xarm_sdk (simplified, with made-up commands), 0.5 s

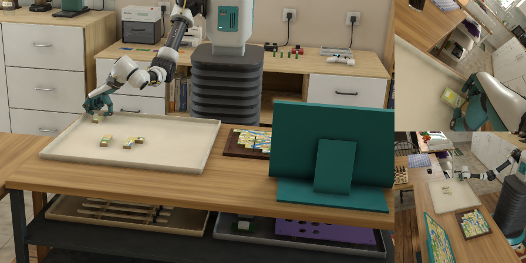R 544 -445 19, 0 0 -100, -10 -100 0, 23, tips 17 20 106, 16 73 108, 6 43 74, -10 40 66, -21 39 59. Base. Camera 2447 186 708, -93 -12 -35, -14 99 3
arm.set_servo_cartesian([543.7, -444.9, 19.0, -179.8, 0.1, -5.6])
arm.set_gripper_position(204)
arm.move_thumb(16.7, 20.4, 106.4)
arm.move_index(16.4, 73.4, 107.7)
arm.move_middle(6.3, 43.4, 74.0)
arm.move_ring(-9.7, 40.2, 65.9)
arm.move_little(-21.1, 38.8, 59.1)
base.move(0.0, 0.0, 0.0)

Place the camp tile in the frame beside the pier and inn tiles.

arm.set_servo_cartesian([543.4, -444.6, 8.7, -179.8, 0.1, -5.6])
arm.move_thumb(15.9, 20.0, 106.4)
arm.move_index(16.2, 73.4, 107.6)
arm.move_middle(6.3, 43.6, 73.7)
arm.move_ring(-9.7, 40.3, 65.2)
arm.move_little(-21.0, 39.0, 58.5)
